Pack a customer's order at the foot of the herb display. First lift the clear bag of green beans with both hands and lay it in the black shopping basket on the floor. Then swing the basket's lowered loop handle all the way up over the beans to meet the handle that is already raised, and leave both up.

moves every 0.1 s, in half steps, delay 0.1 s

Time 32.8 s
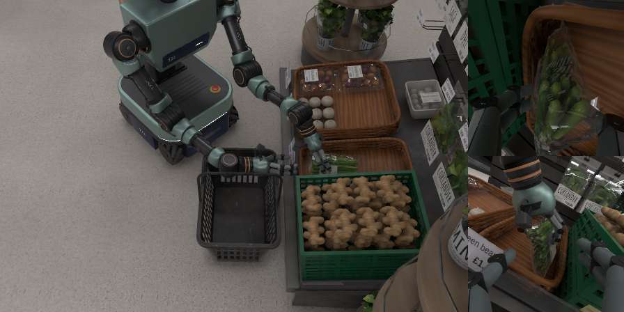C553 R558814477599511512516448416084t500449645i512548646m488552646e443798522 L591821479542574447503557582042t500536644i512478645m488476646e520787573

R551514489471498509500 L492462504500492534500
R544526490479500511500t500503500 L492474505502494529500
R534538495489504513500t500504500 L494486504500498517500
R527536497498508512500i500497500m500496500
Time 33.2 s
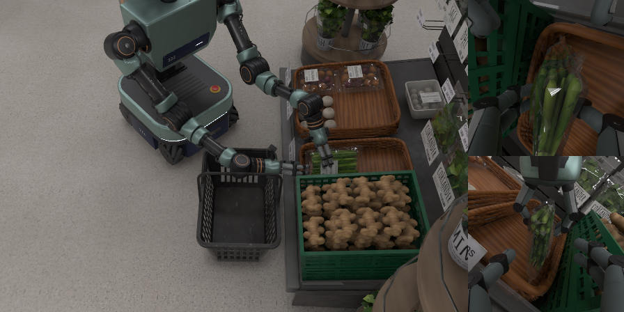C553 R568818474598519510521435427080t500450645i512547646m488547646e451791517 L590816480528582450487555583041t500536644i512478645m488476646e526781571

R530526500508510507500t500500501i500500501m500499500 L497496501
R535514502516514504500t500501500i500501500
R533506503518516502500i500501500
R524504504515514501500
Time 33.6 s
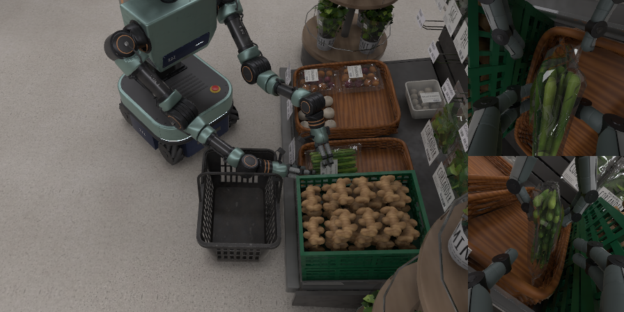C553 R575824474597523504518441421077t500452646i512546647m488546646e457785516 L589815480527582450486555583041t500536644i512478645m488476646e526782571

R512500502509506499500
hold
R498496499500500500500
Rt500505500i500494500m500494500
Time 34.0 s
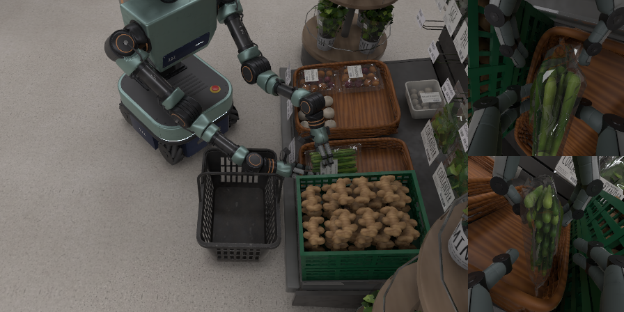C553 R577825474597523501514445417076t500453645i512546647m488546646e458783515 L589815480527582450486555583041t500536644i512478645m488476646e526782571

Rt500512500i500488500m500487500
Ri500488500
Rt500512500i500488500m500488500
Rt500512500i500488500m500488500
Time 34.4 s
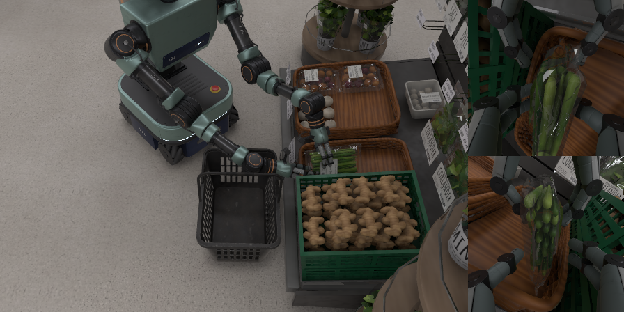C553 R577825474597523501514445418058t500462645i512537647m488536646e458783515 L589815480527582450486555583041t500536644i512478645m488476646e526782571

Rt500501500i500499500m500500501
Rt500505498i500498499m500499499
Rt500512496i500493498m500494498 Lt500482496i500513496m500515495
Rt500520494i500487496m500487496
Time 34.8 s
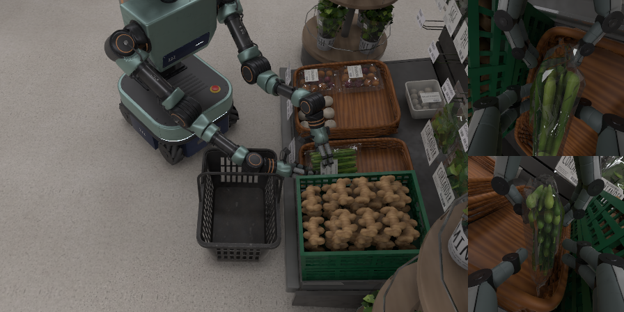C553 R577825475597524501514445418044t500468645i512530646m488528646e458783515 L589815480527582450486555582041t500536644i512478646m488476645e526782571

Ri500488497
Rt500522494i500484496m500486497 Lt500479496i500516495m500518495
Ri500484496
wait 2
R489486500501498496500t500521494 L490486503501502503500
R481476499502496494500 L482472504501502504500
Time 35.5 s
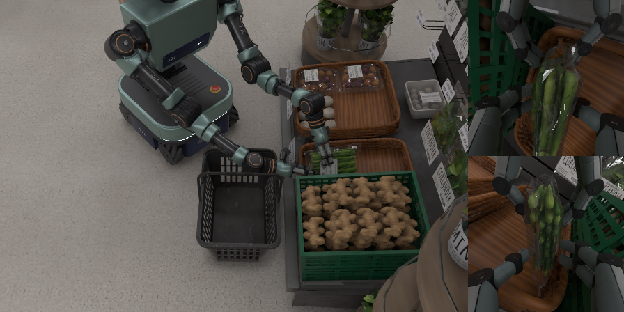C553 R577825475597523501514445418038t500470645i512527646m488525645e458784515 L589815480527582450486555582038t500534645i512479646m488478646e526781571

R468458499502492494500 L469456504498502510500
R458448499499490496500 L461448507495502513500
R448446502499490497500 L452446508494504517500
R441450504500492500500 L446448508495506519500
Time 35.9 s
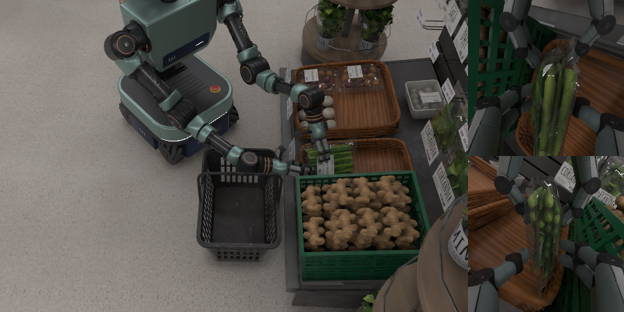C553 R571817475598520507517445418039t500470645i512527646m488525646e451792520 L583807481520583448483555582038t500534645i512479646m488478646e524782571

R430450504501494503500 L436450506496508522500
R424450504502496505500 L430454506497510525500
R418446504500500511500 L426454505494510528500
R418444504496502516500 L428454504494512528500
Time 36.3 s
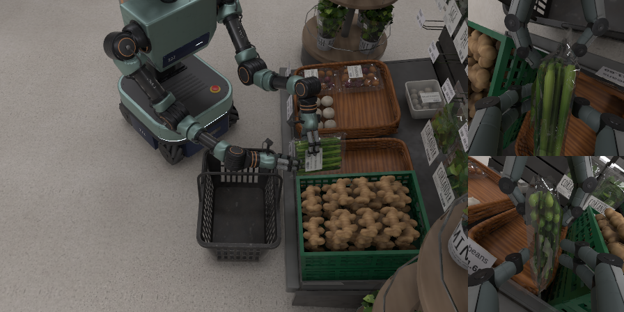C553 R558808475597523510521446419039t500471645i512527646m488525646e444798524 L571799482507584446479554581038t500534645i512479646m488478646e522783570

R418444504496506518500 L429454502492514529500
R418444504495508519500 L428456499492514529500
R416446503496510522500 L426460499494516530500t500481495m500515495
R414448503496512522500 L425464494494518530500
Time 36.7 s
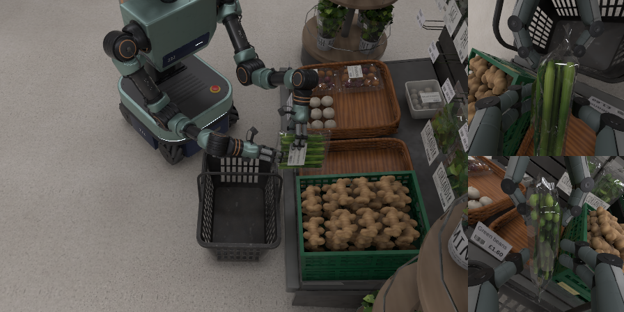C553 R542797476594535506525446420039t500471645i512528646m488525646e437803528 L556790482486580442474554580038t500534645i512479646m488478645e521783569

R414450503496514522500 L426468492494520530500
R414456503496516522500 L425472490492522529500
R421466501496518522500 L428480487494524530500
R423474500498518523500 L431490485494524530500
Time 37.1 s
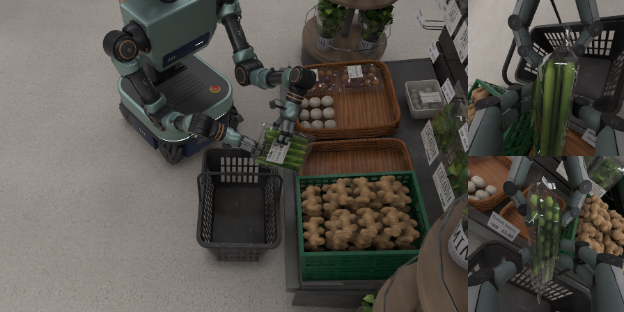C553 R522787476586551494525448419039t500471645i512528646m488526646e432805529 L538784480460571442475552581038t500535645i512479646m488479645e519782567

R430486498500518523500 L437504486496522528500
R435498498500516523500 L440514484498520529500
R452504497502512518500 L454516487500516523500
R465504498502510513500 L467512490500512517500
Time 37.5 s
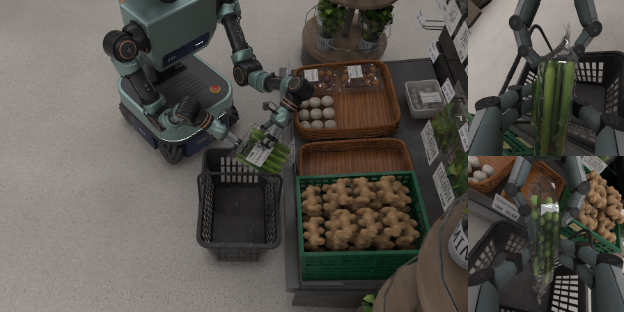C553 R509785475576563484523451416039t500471645i512528646m488526646e432805528 L526785477440561448477549584038t500535645i512479646m488479645e518781566

R481500499 L482506496
R493500502501502503500 Lt500479495i500516494m500515496
hold
hold
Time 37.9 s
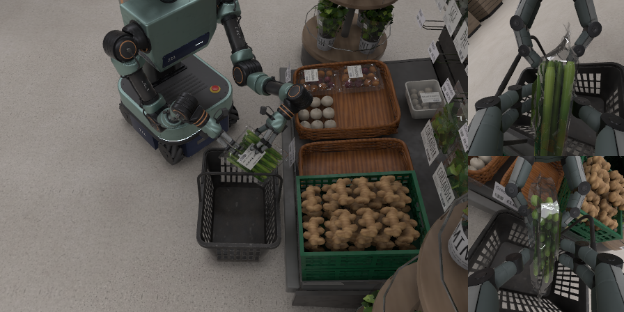C553 R504786475571568481522453415039t500471645i512528646m488526646e431805528 L521787476433557451477547585038t500535645i512479646m488479645e517780565

R489500496499504504500 L490502492498504506500
R476504489497508509500 L476510483496510511500
R464514483496510516500 L462526476496512518500
R461528479498510523500 L457542472498510523500
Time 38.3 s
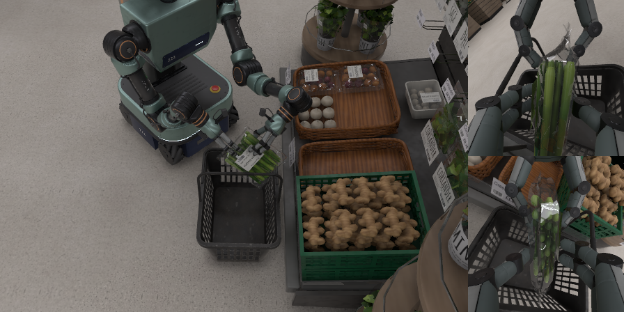C553 R501787473567571478521453414039t500471645i512528646m488526646e431805527 L518789473429553453479547586038t500535645i512479646m488479645e517779564

R469546480504506525500 L464566476503504520500
R486562486508502524500 L479580486510498514500t500480495i500515494m500514496
R498574493511498523500 L491588495516492508500
R506576496511496521500 L498588499518488502500
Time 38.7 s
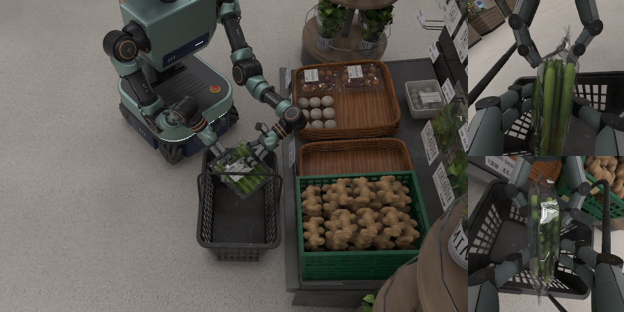C553 R496796470554581477525459412039t500471645i512528646m488526646e430805526 L512801469422545456475542588038t500535645i512479646m488479646e517777563

R508570495511496517500 L502582501515488499500
R510566495508494513500 L502576501514488497500
R510562495506494513500 L502570501513488494500
R510558495507494511500 L502568501512488491500
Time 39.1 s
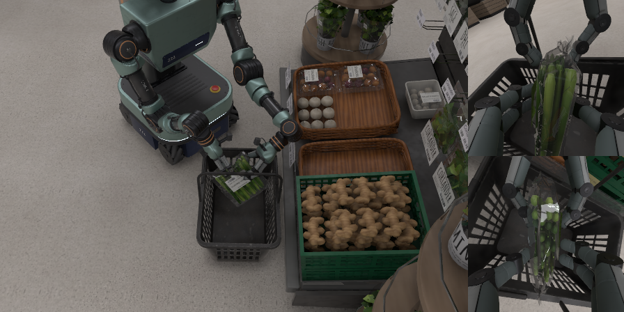C553 R497812468543589485533469411039t500471645i512528646m488526646e430805527 L512818469425550456468531590038t500535645i512480645m488479646e518778564

R510550497505494508500 L502558501509488493500
R507542498502494505500 L501548503508490495500
R506534500501494503500 L501538503506492494500
R506530500501494503500 L501536503505492493500
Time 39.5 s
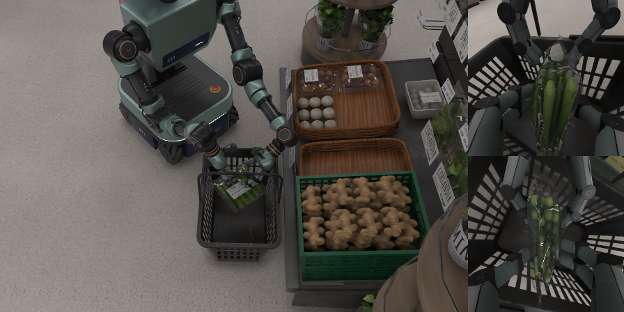C553 R498825468536593490539475411038t500471645i512528646m488526646e430805527 L513832469431557454461525589038t500535645i512480645m488479646e517779564

R506530500501496503500 L501534503505492493500
R506532500501496503500 L501534503507492492500
R506530500501496503500 L501534503507494492500
R504530499501496503500 L499534502505494493500
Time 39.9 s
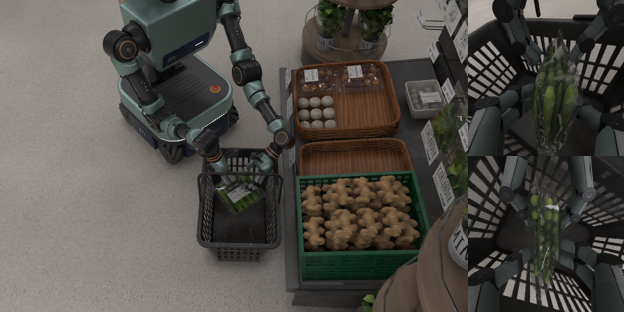C553 R499832468534594492543477412038t500471645i512528646m488526646e430805528 L513840470436562453457522588038t500535645i512480645m488479646e516779564

R504524499501496503500 L500528500504494495500i500513496
R504516501 L500520500504496495500
R502510501502498501500t500518494 L499512502
hold
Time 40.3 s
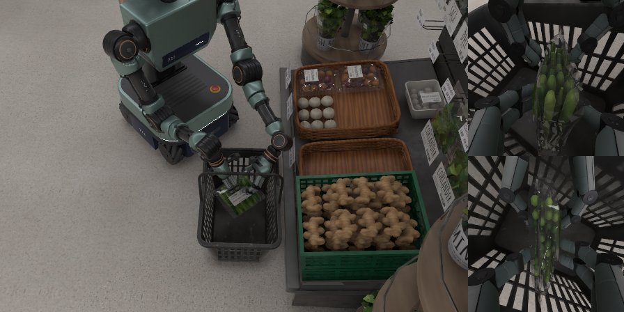C553 R500836467532594493545478413037t500472645i512527646m488526646e431805527 L514844469439564453455521587037t500534645i512480644m488479646e517778563

hold
R497504501t500516495i500486496 Lt500483496i500511498
Rt500515495m500488497 Lt500487497i500508498m500510496
Lt500496499i500503499m500504499
Lt500501500i500499500m500499500
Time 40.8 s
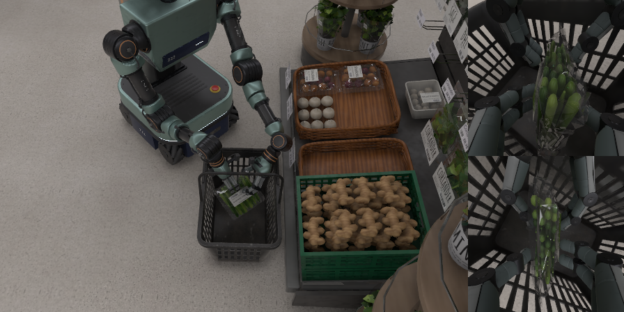C553 R500837468532595494546479414036t500472645i512527646m488525645e431805527 L514845469440565453455521587037t500534645i512480644m488479646e517778563

Lt500502500i500498500m500498500
Lt500503500i500497500m500497500
Rt500518494i500486496m500487497 L499502502t500504500i500496500m500496500
Rt500519494 L499500502t500506500i500487501m500486500
